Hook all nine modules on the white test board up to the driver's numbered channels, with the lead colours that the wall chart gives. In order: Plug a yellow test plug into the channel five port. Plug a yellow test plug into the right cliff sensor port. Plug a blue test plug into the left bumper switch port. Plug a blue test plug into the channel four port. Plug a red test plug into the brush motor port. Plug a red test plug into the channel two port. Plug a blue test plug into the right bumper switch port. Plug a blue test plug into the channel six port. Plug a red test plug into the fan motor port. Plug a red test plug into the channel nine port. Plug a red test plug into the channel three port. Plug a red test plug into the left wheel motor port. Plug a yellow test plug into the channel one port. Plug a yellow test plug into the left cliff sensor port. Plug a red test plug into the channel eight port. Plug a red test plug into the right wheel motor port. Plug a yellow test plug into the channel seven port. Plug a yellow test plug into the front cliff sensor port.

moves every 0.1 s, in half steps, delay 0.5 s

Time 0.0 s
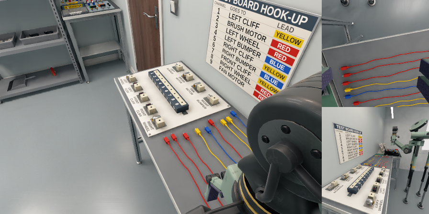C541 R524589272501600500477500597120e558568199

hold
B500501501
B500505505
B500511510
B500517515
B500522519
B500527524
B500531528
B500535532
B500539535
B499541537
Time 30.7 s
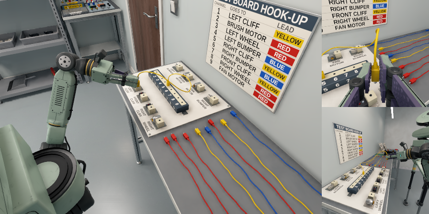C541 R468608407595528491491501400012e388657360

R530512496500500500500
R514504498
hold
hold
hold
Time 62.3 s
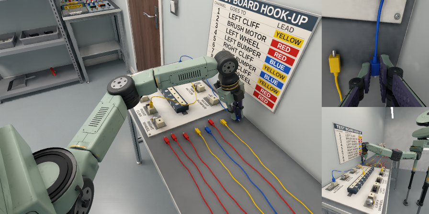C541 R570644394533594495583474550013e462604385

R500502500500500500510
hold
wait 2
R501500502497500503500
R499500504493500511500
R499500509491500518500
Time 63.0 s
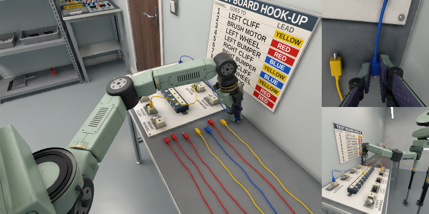C541 R570645394533594494583474550016e462605385

R499500511489500525500
R499500511489500525500
R499502509490500520500
R498504507492500513500
R499502503494500508500
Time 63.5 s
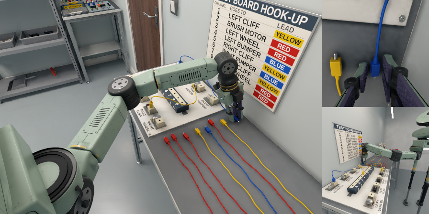C541 R570645395530595492583478550023e464604384

R501502502
R501502502501500502500
hold
hold
R500502500500500500477
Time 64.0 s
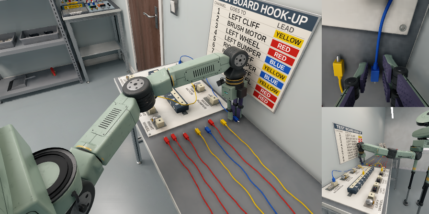C541 R569645397513598482586498551023e479602378

hold
hold
hold
hold
hold
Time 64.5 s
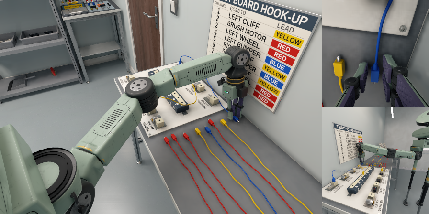C541 R569645397511598482586500551023e479602377

hold
R500500500
R500498500
R497484499500504500500
R493466498503508501500
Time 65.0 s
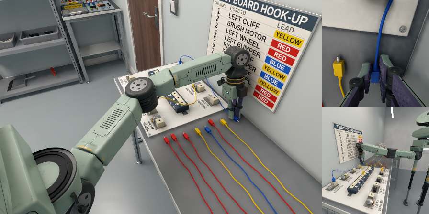C541 R569645397511598482586500551012e479602378

R489442497504516501500
R486426496505524503500
R481406500508534504500
R477396501510542505500
R476400504514548504500
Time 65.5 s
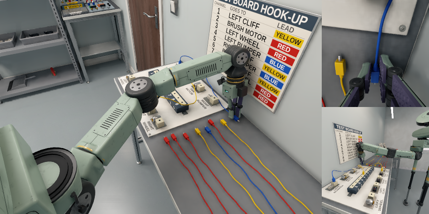C541 R569643397511598482587500550012e479601377

R477408507516552503500
R476426512520554502500
R477434514521556501500
R472446517525554498500
R466450524525552494500
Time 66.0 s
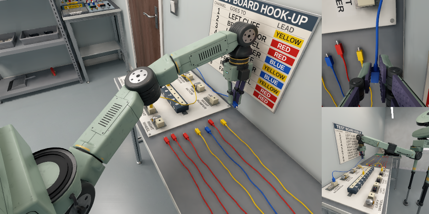C541 R564619397503599488598499519012e482587372

R456458533529550491500
R450462539531546486500
R442470548532542483500e382496538
R435472553533540479500e369508536
R432478556532536477500
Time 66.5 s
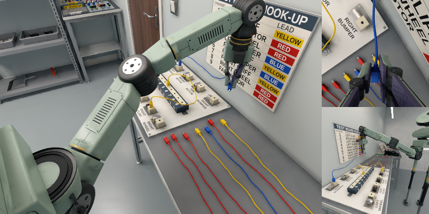C541 R557603401503600507596500471012e476577371

R429484559531534473500
R427488561529530472500
R424492564528528470500
R419496568529528467500
R417500569527528466500
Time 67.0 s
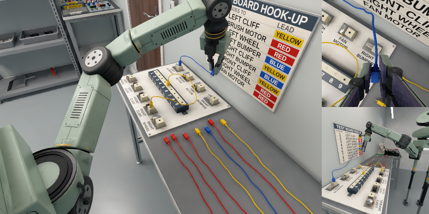C541 R542595413525591532578500438012e445576380

R415504568526526464500
R414508566524524463500
R413514564521524462500
R411524562519522462500e443646468
R408544553518516465500
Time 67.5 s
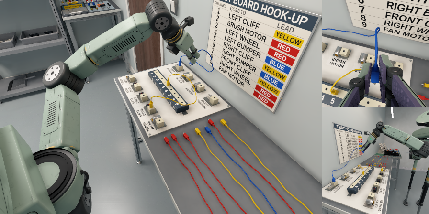C541 R524593428554573542562500421012e417588382

R408564540517512467500
R422588525512506473500
R438610516508502480500
R478614511505500490500
R513600513
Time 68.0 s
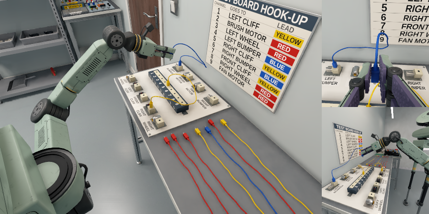C541 R498598446583538539543500410012e391628374

R538572515
R545544517
R537524516
R526512510
R513504506
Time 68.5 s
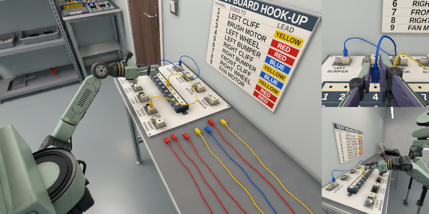C541 R486621450589522539540500409012e389654363

hold
hold
hold
R499500498496500508500
R499500498494500513500
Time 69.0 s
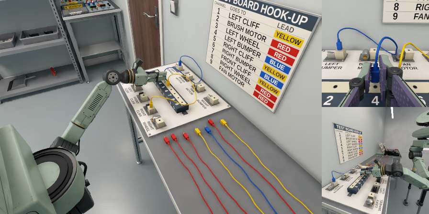C541 R495630454589523539540500408012e395658364

R499500498495500510500
R502504499
R502506499
R500506500
R498508501
R500512500
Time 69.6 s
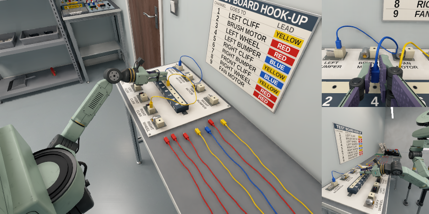C541 R495630454588528539541500409012e394654366

R500512500
R502512499
hold
hold
R502516499
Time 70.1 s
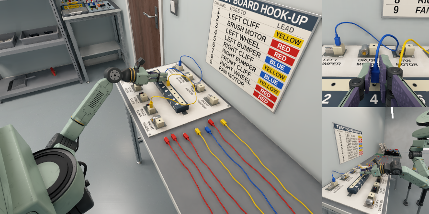C541 R495631454587529539541500409012e394656365

R502522499
R502526499
R502530499
hold
hold
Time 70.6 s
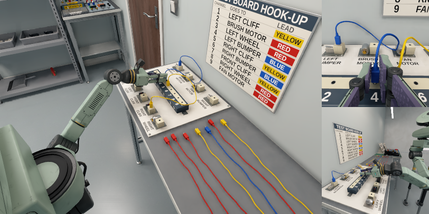C541 R495632454588528539541500409012e394657365

R504512501
R504504501
R504500501
R502496499
hold
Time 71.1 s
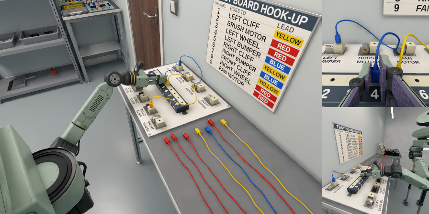C541 R495634454588526540541500409012e395659363

hold
R502496499500500500510
hold
hold
hold
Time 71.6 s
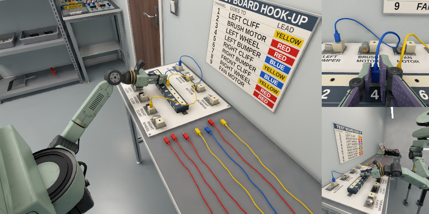C541 R495634454587529539541500409012e394657365

hold
hold
R488498495
R471492488
R452474482499502503500
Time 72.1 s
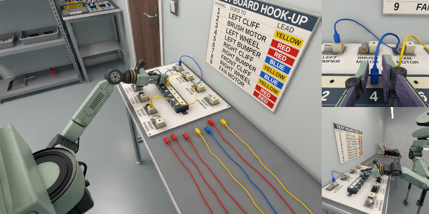C541 R496633454587529539541500409022e394656365

R440450477497502509500
R448424475492504520500
R467404477486508530500
R492398463486512536500
R517410436486518536500
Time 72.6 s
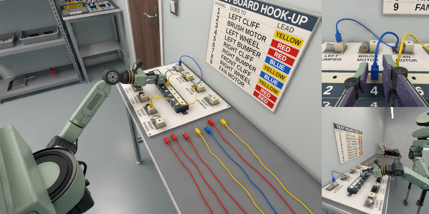C541 R492632452587529539541500409022e393657364

R534434409490524533500
R545452393491528530500
R551468385494528527500
R554478382495528525500
R556484381495530525500
